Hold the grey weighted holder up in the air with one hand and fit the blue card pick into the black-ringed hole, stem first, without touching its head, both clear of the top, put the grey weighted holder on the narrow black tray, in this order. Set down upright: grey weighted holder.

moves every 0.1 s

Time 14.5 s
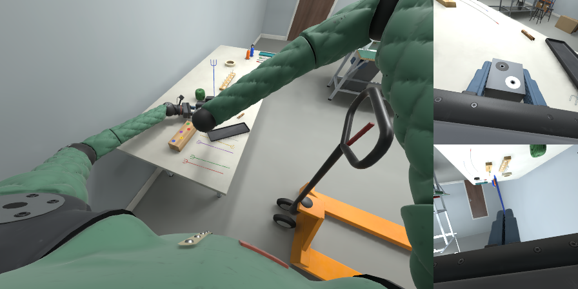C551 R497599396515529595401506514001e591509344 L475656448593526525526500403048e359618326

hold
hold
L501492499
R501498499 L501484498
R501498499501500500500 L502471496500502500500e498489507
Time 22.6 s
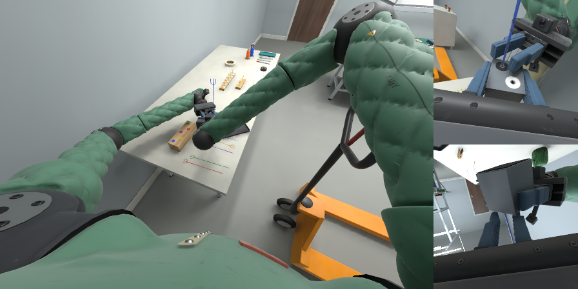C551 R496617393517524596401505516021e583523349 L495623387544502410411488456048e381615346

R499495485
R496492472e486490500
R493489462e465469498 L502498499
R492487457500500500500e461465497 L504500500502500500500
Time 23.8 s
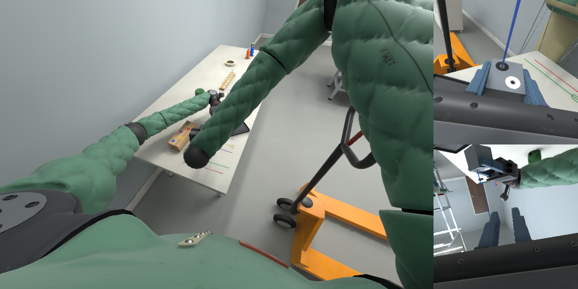C551 R492610369516524596401505516021e562505346 L516642399542523412410498457048e404616355

L514524506506500500500
R500499498 L506519502
L503512499
L500505499
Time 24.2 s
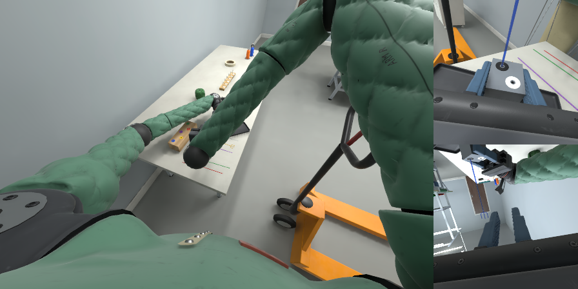C551 R491611369516524596401505516021e562505346 L518649401542526413410500457048e409618356

hold
hold
hold
L501499499
L501501499
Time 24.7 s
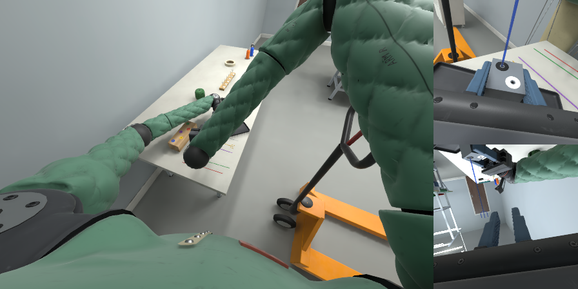C551 R491611369516524596401505516021e562505346 L518650401542526413410500457048e409619356

L501502498
L501503498
L501503499500499500500
L500504499
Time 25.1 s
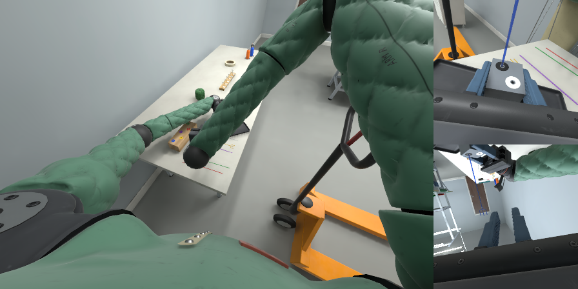C551 R491611369516524596401505516021e562505346 L518652401543526413410500456048e410619355

L500504499
L500504499
L501503499
L501497498
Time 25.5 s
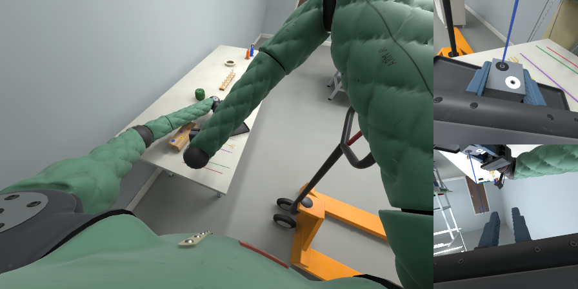C551 R491611369516524596401505516021e562505346 L518654401543525413410500456048e411620355

L501497498
hold
hold
hold
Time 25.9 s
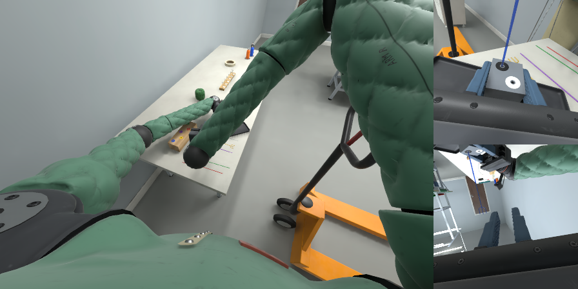C551 R491611369516524596401505516021e562505346 L518654400543526413410500456048e410620355

hold
hold
L500498499500500500520
hold
hold
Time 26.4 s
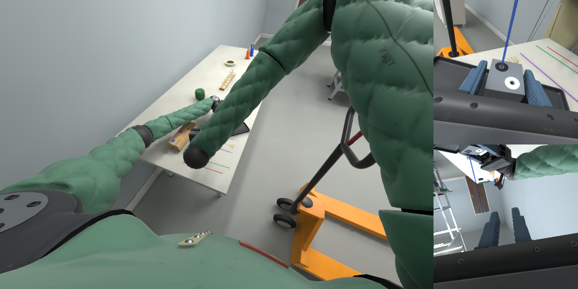C551 R491611369516524596401505516021e562505346 L518653400543526413410500456068e410620355

L501499499
L500498501
L497496506
L493491514
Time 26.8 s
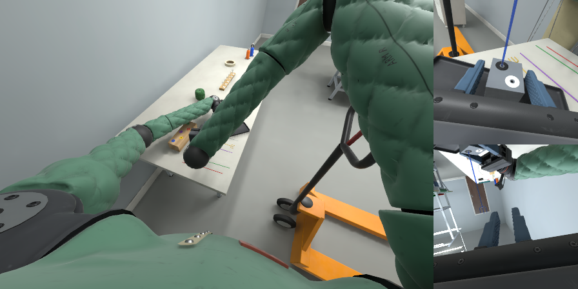C551 R491611369516524596401505516021e562505346 L517653402543526413410500456068e411620355

L488485524
L485482531
L484481533
L486484528
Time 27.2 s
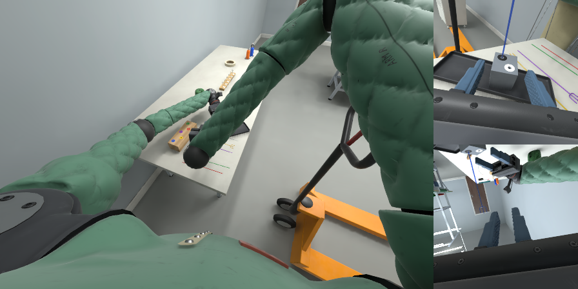C551 R491611369516524596401505516021e562505346 L512647414543526413410500456068e414614360

L490487520
L495492509
hold
hold
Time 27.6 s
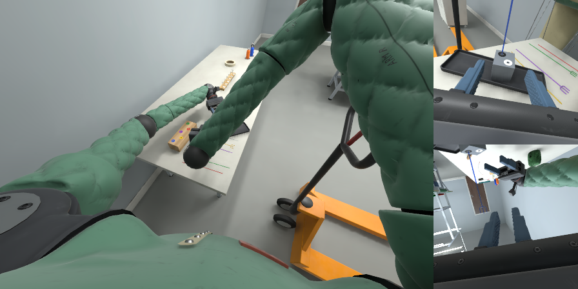C551 R491611369516524596401505516021e562505346 L508644420543526413410500456068e416611362

hold
hold
hold
hold
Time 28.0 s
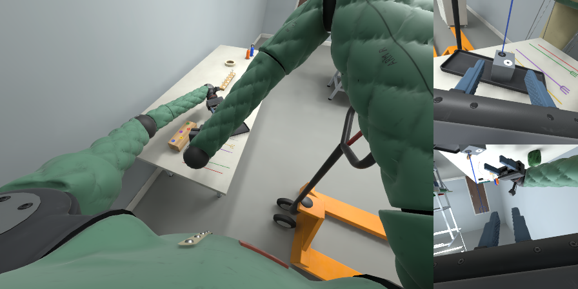C551 R491611369516524596401505516021e562505346 L509644420543526413410500456068e416611362

hold
hold
hold
hold
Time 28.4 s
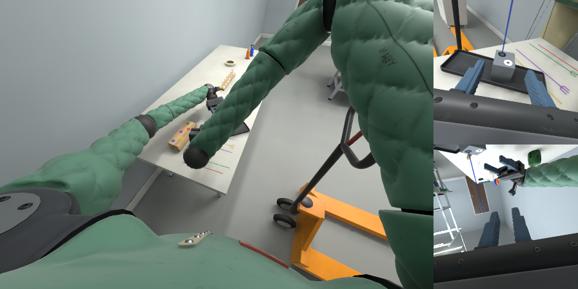C551 R491611369516524596401505516021e562505346 L509644420543526413410500456068e416611362

done
